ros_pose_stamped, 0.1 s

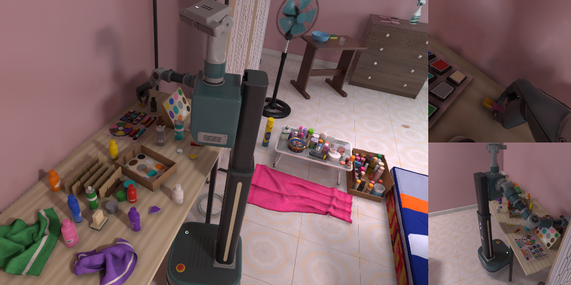R 478 -613 20, 0 0 -100, 96 -27 0, 4, tips 15 33 124, 16 60 125, 6 44 72, -10 40 64, -21 39 58. Base. Camera 17 961 988, 1 -79 -61, -99 -8 9
pose: {position: {x: 0.4783, y: -0.6130, z: 0.0204}, orientation: {x: -0.795, y: -0.606, z: -0.001, w: 0.001}}
gripper: {position: 0.0041}
thumb: {thumb_x: 0.0150, thumb_y: 0.0329, thumb_z: 0.1239}
index: {index_x: 0.0157, index_y: 0.0600, index_z: 0.1252}
middle: {middle_x: 0.0064, middle_y: 0.0439, middle_z: 0.0723}
ring: {ring_x: -0.0098, ring_y: 0.0405, ring_z: 0.0636}
little: {little_x: -0.0209, little_y: 0.0389, little_z: 0.0575}
base: {forward: 0.0000, left: 0.0000, turn_left: 0.000}

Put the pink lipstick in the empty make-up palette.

pose: {position: {x: 0.4784, y: -0.6130, z: 0.0205}, orientation: {x: -0.795, y: -0.606, z: -0.002, w: 0.001}}
gripper: {position: 0.0000}
thumb: {thumb_x: 0.0158, thumb_y: 0.0397, thumb_z: 0.1224}
index: {index_x: 0.0165, index_y: 0.0540, index_z: 0.1237}
middle: {middle_x: 0.0064, middle_y: 0.0439, middle_z: 0.0693}
ring: {ring_x: -0.0098, ring_y: 0.0405, ring_z: 0.0606}
little: {little_x: -0.0206, little_y: 0.0388, little_z: 0.0551}
